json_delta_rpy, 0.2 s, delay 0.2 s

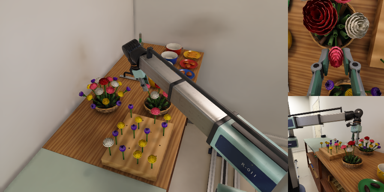R 574 611 115, 15 -25 -96, -99 -12 -12, 25. Camera -258 335 773, 73 25 -64, 33 -94 1

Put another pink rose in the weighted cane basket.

{"arm": {"position": {"x": 0.1, "y": 0.1, "z": -0.7}, "grip": 0.24}}
